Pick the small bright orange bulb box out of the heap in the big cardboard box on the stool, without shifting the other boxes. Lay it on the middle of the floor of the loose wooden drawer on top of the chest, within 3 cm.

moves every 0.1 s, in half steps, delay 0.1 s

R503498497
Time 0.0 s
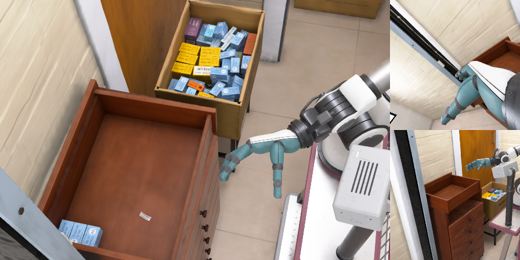C560 R514730352462524411409506540096t515488623i521606624m504606625r487607622e639689430

Rm500498500
Ri498500500m500481499r500489501
Ri496500500m500456485r500458494
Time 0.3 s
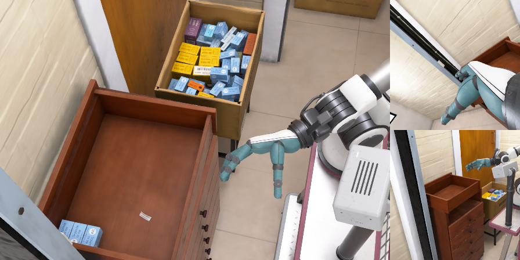C560 R515730352462524411409506540096t515488623i521606624m504605625r487606622e639689430

Ri495500500m502444462r502436467
Rm502458456r503448447
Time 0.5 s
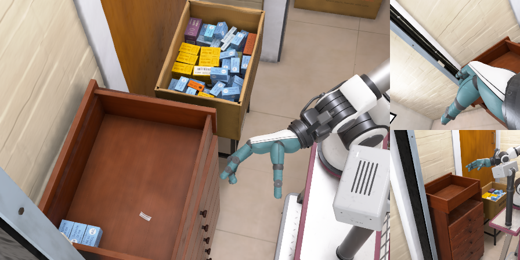C560 R515730352462524411409506540086t515488623i518605624m504574618r487579621e639689430

Ri498500500m502481468r502476456
Rr501496478
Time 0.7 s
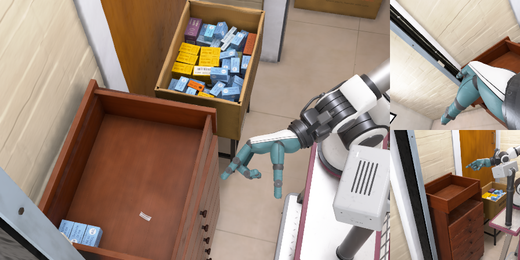C560 R515730352462524411409506540072t515488623i516604624m506545586r490540581e639689430

Rm500499493r500499493
R501498498t500501500i499499500m500500495r500500495
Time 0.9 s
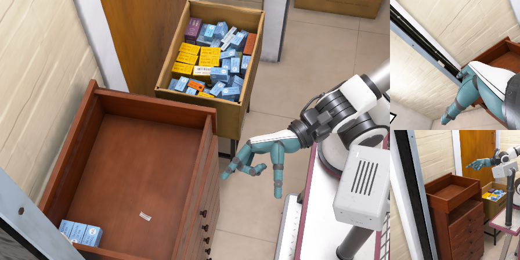C560 R515730352462524411409506540071t515488623i516605624m506543579r490540571e639689430

R485494504507502503500t500512501i499489501
R459486514519504506500t500514501r500501498
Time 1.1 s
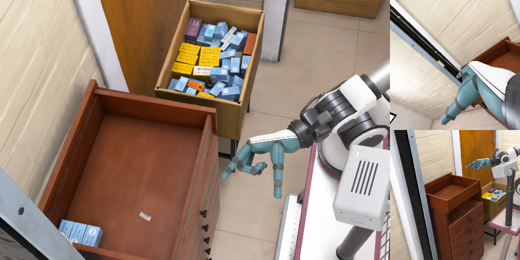C560 R514730352462524411409506540070t515489623i515604624m506544575r490539567e639689430

R436482526529504509500t500515501i500485501
R425480536534506511500t500513500i500487500
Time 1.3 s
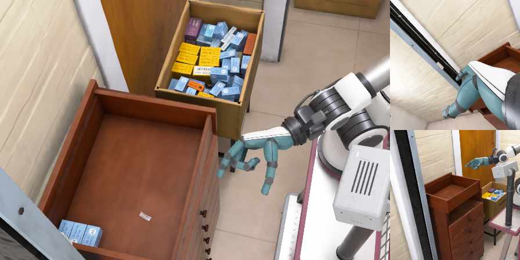C560 R509729354460531414409500542054t515500624i515595625m506544574r490540566e638688428

R420482545537506515500t499513500i500487500
R422482551537506515500t500513500i500488500
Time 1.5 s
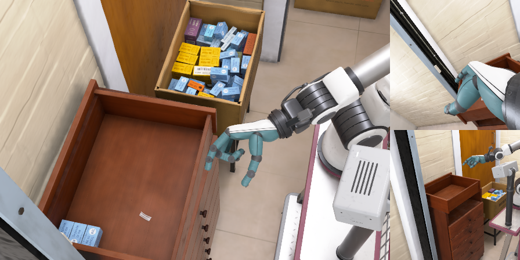C560 R500727359457539419410491543042t515507624i515586625m506544574r490540566e633686426

R424486556537506515500t500507500i500493500
R431490557535506516500t501507499i501492499m500500499r500500499
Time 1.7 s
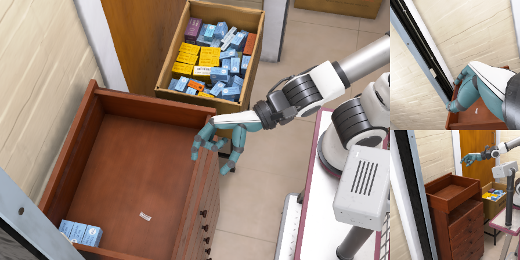C560 R492726365454548425411481542031t515515624i515579625m506544574r490540566e628684423

R428494562536504518500t500502500i500495500m501500500r501500500
R432496564536502518500t500502500r501500500
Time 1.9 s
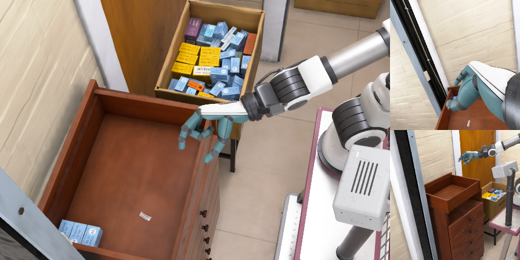C560 R484726371450554433414470541026t515518624i515575625m506544574r490540566e624682421

R435500567536502518500i500500501m500500501r500500501
R441504568533502519500t501513498i502488498m500500498r499500498
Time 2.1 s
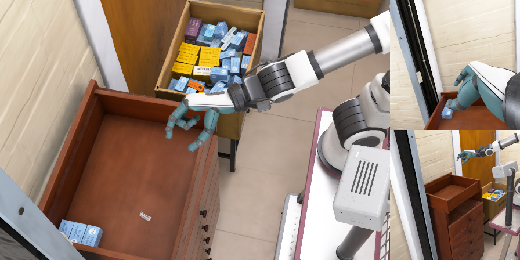C560 R477726379446559440416460536025t515518624i515573625m507544574r491540566e618681419

R446512572533500519500t500501500i500499500m499500500r499500500
R445518578535500520500t500507499i500493499m500500499r500500499
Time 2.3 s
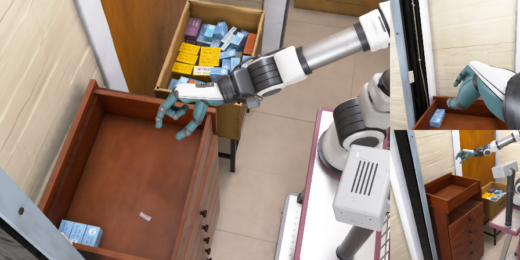C560 R472727384443562446418453533022t515521624i516571625m506543574r490540566e613680418

R450524583536500518500t500495501i499506501m500500501r500500501
R453530586536498518500m500500501
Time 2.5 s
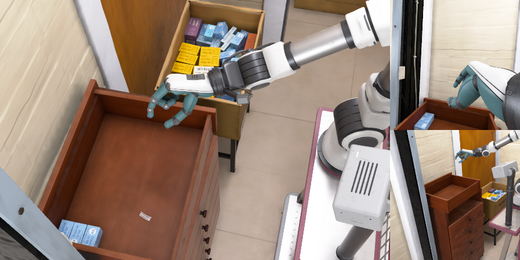C560 R464729395437564456423441524016t515524624i516568625m506543573r490540565e608679418

R459536591534498517500t500496501
R466540590532498517500
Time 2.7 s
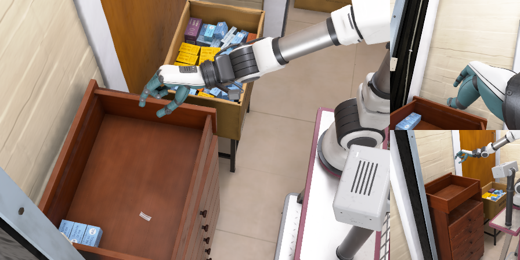C560 R459733405434565463426434515021t515521624i515572625m506543574r490540566e601678418

R472546592532498517500
R478550593532498517500
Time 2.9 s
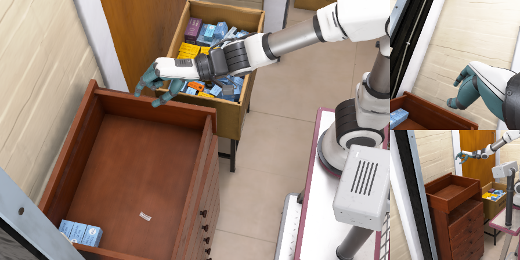C560 R456738414430565470430429507022t515521625i515572625m506543574r490540566e594678418

R484554594531498514500
R489556594529500513500
